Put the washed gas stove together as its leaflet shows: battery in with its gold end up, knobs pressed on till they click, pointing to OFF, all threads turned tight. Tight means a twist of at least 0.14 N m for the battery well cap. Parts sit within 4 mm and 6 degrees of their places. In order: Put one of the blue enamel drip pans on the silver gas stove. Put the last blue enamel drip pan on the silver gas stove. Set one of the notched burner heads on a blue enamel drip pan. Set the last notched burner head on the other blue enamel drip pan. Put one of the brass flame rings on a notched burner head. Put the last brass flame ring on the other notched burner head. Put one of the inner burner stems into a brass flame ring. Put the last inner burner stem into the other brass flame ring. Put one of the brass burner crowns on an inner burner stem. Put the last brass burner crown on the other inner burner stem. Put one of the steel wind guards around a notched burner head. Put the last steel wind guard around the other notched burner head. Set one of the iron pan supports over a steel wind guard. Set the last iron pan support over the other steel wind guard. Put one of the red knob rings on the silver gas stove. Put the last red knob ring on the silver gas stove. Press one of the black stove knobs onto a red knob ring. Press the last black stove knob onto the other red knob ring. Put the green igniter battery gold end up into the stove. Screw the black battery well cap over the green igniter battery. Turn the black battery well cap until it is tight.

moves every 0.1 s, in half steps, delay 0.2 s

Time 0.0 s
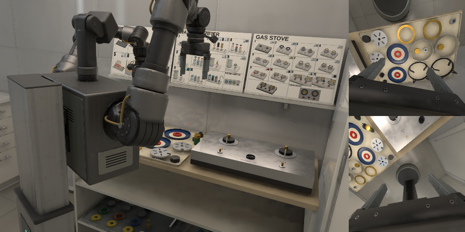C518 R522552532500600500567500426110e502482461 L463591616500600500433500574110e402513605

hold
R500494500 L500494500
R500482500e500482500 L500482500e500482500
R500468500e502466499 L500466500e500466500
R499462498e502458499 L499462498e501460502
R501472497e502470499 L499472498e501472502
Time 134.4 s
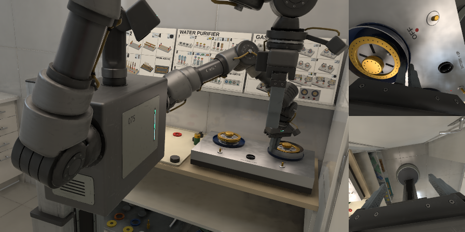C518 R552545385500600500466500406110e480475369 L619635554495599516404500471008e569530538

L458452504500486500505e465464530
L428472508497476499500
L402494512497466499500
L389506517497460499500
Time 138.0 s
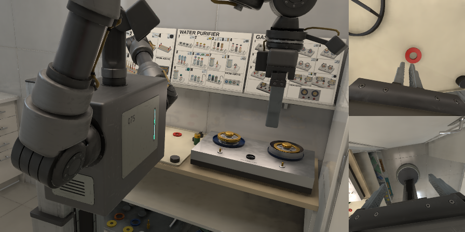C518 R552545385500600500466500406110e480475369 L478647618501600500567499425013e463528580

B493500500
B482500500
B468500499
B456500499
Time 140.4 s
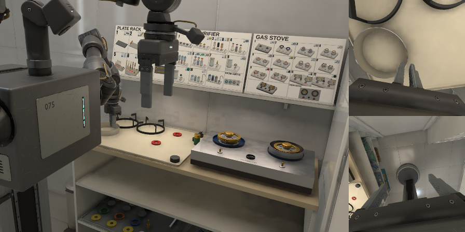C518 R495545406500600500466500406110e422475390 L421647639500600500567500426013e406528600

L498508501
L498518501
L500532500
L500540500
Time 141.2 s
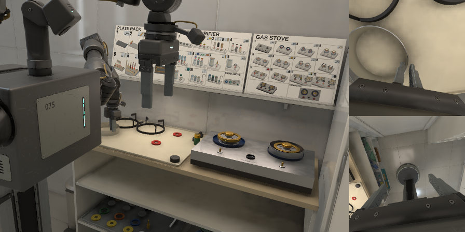C518 R495545406500600500466500406110e422475390 L421654639500600500567500426013e406534603

hold
L499498498500500500487
hold
hold
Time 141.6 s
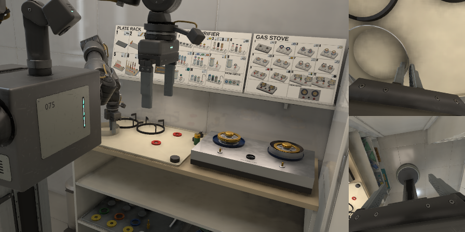C518 R495545406500600500466500406110e422475390 L421656639500600500567500426013e406535603

hold
L500498500
L502484499
L505466497500502500500
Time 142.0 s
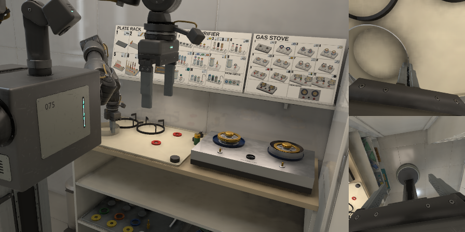C518 R495545406500600500466500406110e422475390 L420656639500600500567500426003e406535603

L520448490500506500500
L539438479500510500500
L566442466500516500500
L588450457500522500500
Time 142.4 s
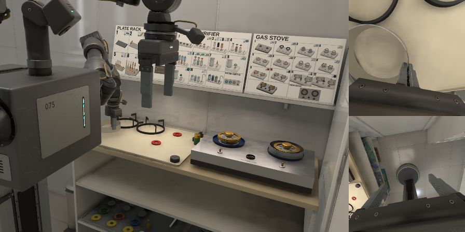C518 R495545406500600500466500406110e422475390 L423649638500600500565500424003e407531602

L603458450500528500500e546460491
L607460448500528500500
L605462449500528500500
L607466448500528500500
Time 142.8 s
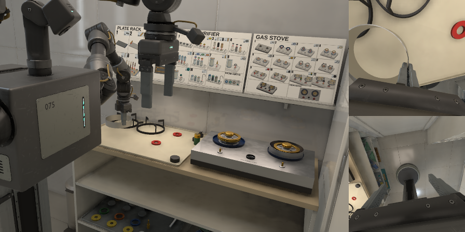C518 R495545406500600500466500406110e422475390 L443639629500600500551500414003e416519599

L608470447500528500500
L607476446500528500500
L608478447500528500500
L607478448500528500500
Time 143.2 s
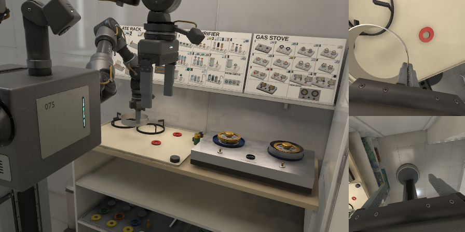C518 R495545406500600500466500406110e422475390 L461633620500600500536500407003e425516598

L607478448500528500500e561504501
L608478447499528498500
L608478447501528497500
L608478447502528499500
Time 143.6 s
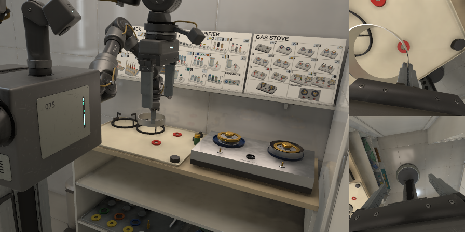C518 R495545406500600500466500406110e422475390 L482629611499600500517500402003e438515598

L607478446500528500500
L610478446500528500500
L608478447502528499500
L608478447502528499500
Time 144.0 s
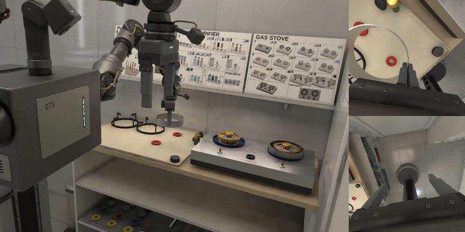C518 R495545406500600500466500406110e422475390 L503625601499600500498500400003e452517597

L608478447500528500500
L608476447499528498500
L610476446501528497500
L610476446501528497500
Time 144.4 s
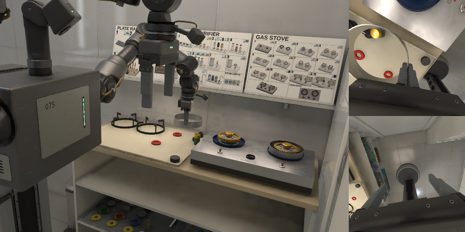C518 R495545406500600500466500406110e422475390 L524621591499600500480500402003e468519593

L610480446501528497500
L612484445501530497500
L610492446502528499500
L603496450502526499500
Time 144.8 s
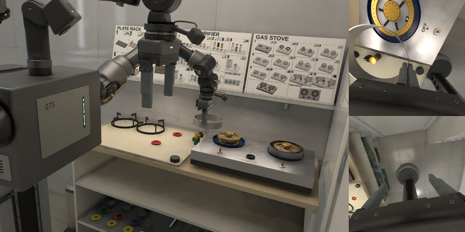C518 R495545406500600500466500406110e422475390 L545618581500600500462500408003e486519582

L579500460501520497500
L552500474501514497500
L526500489499508498500
hold
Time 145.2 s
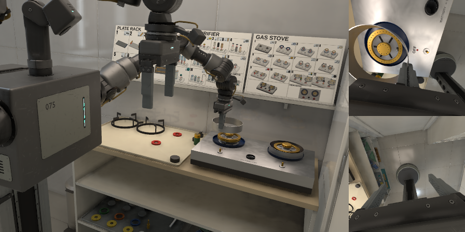C518 R495545406500600500466500406110e422475390 L564618572499600500447499415003e502521567

hold
L500496500
hold
L499496498502500499500
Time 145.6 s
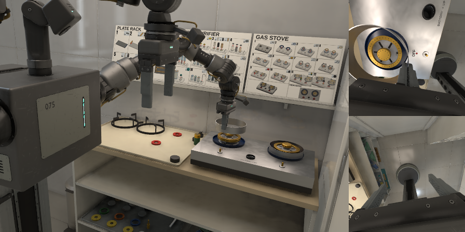C518 R495545406500600500466500406110e422475390 L566618571500600499445499416003e505522564

L500500500
L498514501
L499532503502500499500
L499556503
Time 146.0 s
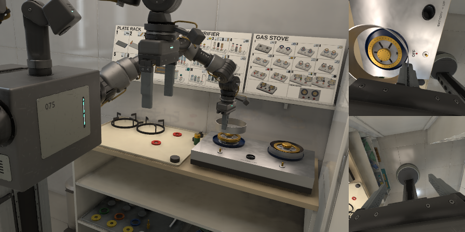C518 R495545406500600500466500406110e422475390 L566618571500600500445500416003e505522564

L499570503503500498500
L498562501
L500542500
L500526500
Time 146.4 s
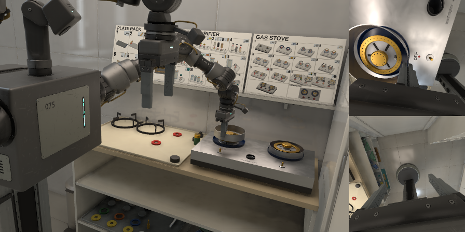C518 R495545406500600500466500406110e422475390 L566629572500600501445501416003e507527565

L497518499
L500510500
hold
hold
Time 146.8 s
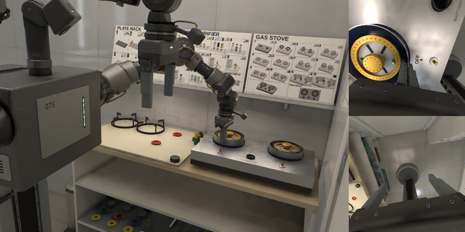C518 R495545406500600500466500406110e422475390 L566635572500600501445501416003e509531566

hold
L498500501500500500510
L498500501500500500507
hold
hold
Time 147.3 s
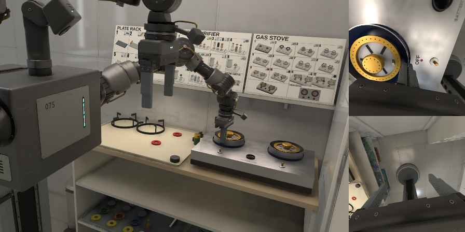C518 R495545406500600500466500406110e422475390 L566635572500600501445501416007e509532566

L499496498
L499484498
L498468501
L492452507500498500500
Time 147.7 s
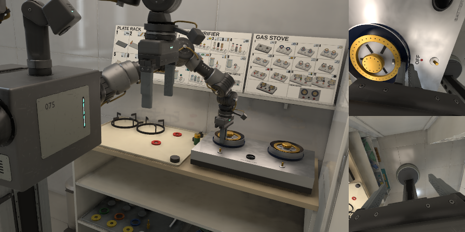C518 R495545406500600500466500406110e422475390 L566635572500600501445501416010e509532566

L481444516499494498509
L459456536499488498500
L436478557498482497500
L420498573498478497500
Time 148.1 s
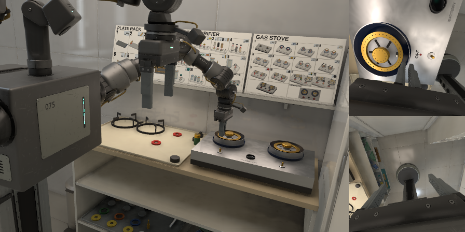C518 R495545406500600500466500406110e422475390 L563626574501600501447501415013e505527567

L413508577496476498500
L412514578497476499500
L413514577499476498500
L412514578501476497500
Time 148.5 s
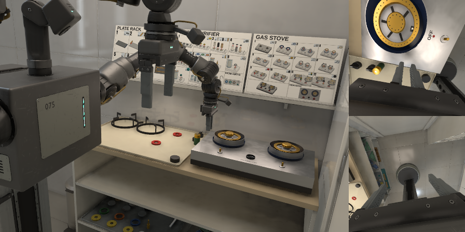C518 R495545406500600500466500406110e423475390 L548625588504600499460501408019e491524581

L410514579500474496500
L410516579498474497500
L412516578498476497500
L413516580501476497500
